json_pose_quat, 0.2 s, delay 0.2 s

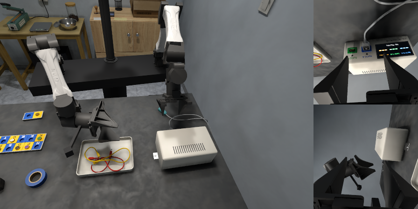R 616 -36 162, 31 95 1, -1 1 -100, 75. L 528 209 114, 52 -5 -85, 12 99 2, 72. Camera 973 -33 657, -66 25 -71, 28 96 8
{"right": {"position": [0.616, -0.036, 0.162], "rotation": [0.702, -0.695, 0.113, -0.107], "gripper": 0.075}, "left": {"position": [0.528, 0.209, 0.114], "rotation": [0.272, 0.058, 0.961, -0.008], "gripper": 0.072}}

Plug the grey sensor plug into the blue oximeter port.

{"left": {"position": [0.490, 0.212, 0.165], "rotation": [0.234, 0.053, 0.971, -0.008], "gripper": 0.075}}
